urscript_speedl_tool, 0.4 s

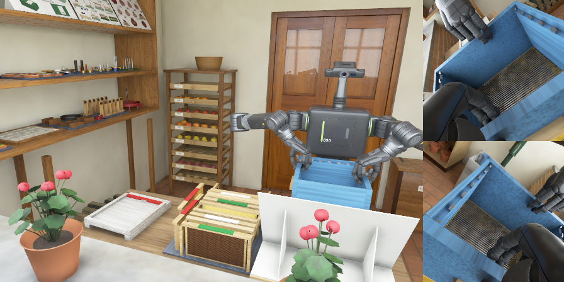R 373 452 1193, 0 100 0, 94 0 -34, 13, tips 15 32 124, 24 60 125, 6 60 125, -10 40 65, -21 39 58. L 581 451 1053, 1 100 0, 94 0 -34, 14, tips 15 -32 124, 24 -62 125, 6 -62 125, -10 -40 65, -21 -39 59. Base. Camera 785, 0 27 96, 100 -1 0

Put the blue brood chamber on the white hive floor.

speedl(in_tool([0.000, 0.000, -0.010, 0.00, 0.00, 0.00]), a=5) # right
rq_move(254) # right
set_thumb([0.005, 0.027, -0.021]) # right
set_index([-0.003, -0.018, -0.009]) # right
set_middle([-0.001, -0.015, -0.011]) # right
set_ring([0.000, 0.000, -0.006]) # right
set_little([0.001, 0.000, -0.003]) # right
speedl(in_tool([0.000, 0.000, -0.011, 0.00, 0.00, 0.00]), a=5) # left
rq_move(255) # left
set_thumb([0.008, -0.060, -0.038]) # left
set_index([-0.005, 0.033, -0.014]) # left
set_middle([-0.002, 0.030, -0.018]) # left
set_ring([0.000, 0.000, -0.011]) # left
set_little([0.003, -0.003, -0.009]) # left
set_base([0.000, 0.000, 0.000])
